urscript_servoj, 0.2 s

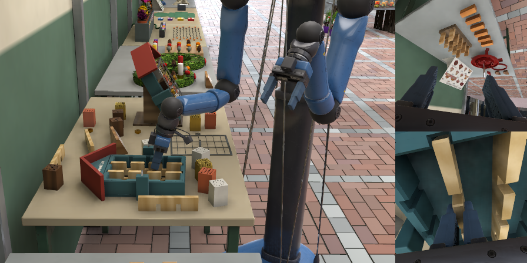R joints 12 -3 101 -12 -88 50, 439 -335 57, 12 -23 -97, 88 47 0, 13. L joints -10 18 135 0 -109 0, 554 132 406, 69 -12 -71, 17 99 0, 72. Torso joints 805. Base. Camera 1761 509 797, -83 -43 -36, -46 89 2
servoj([0.2011, -0.0493, 1.7587, -0.2046, -1.5439, 0.8697]) # right
rq_move(219) # right
servoj([-0.1758, 0.3216, 2.3585, -0.0035, -1.8981, 0.0028]) # left
rq_move(59) # left
set_torso([0.805])
set_base([0.000, 0.000, 0.0000])

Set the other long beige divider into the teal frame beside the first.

servoj([0.1994, -0.0530, 1.7510, -0.2053, -1.5306, 0.8743]) # right
rq_move(255) # right
